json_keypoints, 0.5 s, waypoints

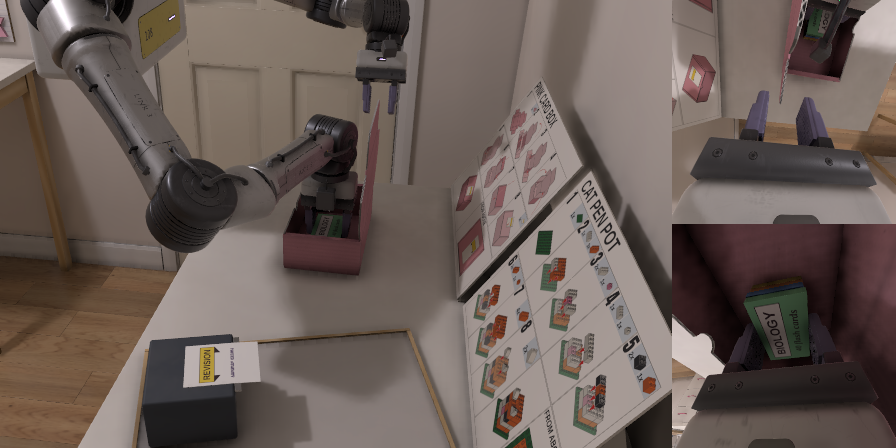R 426 -148 848, 0 0 -100, 100 -4 0, 54. L 498 31 1017, 1 -44 -90, -100 4 -2, 36. Base. Camera 547 -1199 1473, -9 86 -51, 99 12 3
{"right": {"points": [426.2, -147.7, 968.4, 389.2, -146.4, 848.3, 463.4, -149.0, 848.4]}, "left": {"points": [497.4, 83.3, 1125.2, 470.0, 31.8, 1016.6, 526.3, 29.8, 1017.9]}, "base": [0.0, 0.0, 0.000]}

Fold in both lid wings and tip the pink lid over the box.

{"right": {"points": [426.0, -148.7, 968.6, 383.2, -147.1, 848.5, 469.4, -150.1, 848.7]}, "left": {"points": [497.4, 82.8, 1125.4, 470.0, 31.4, 1016.8, 526.2, 29.5, 1018.0]}, "base": [-0.5, 0.0, 0.000]}
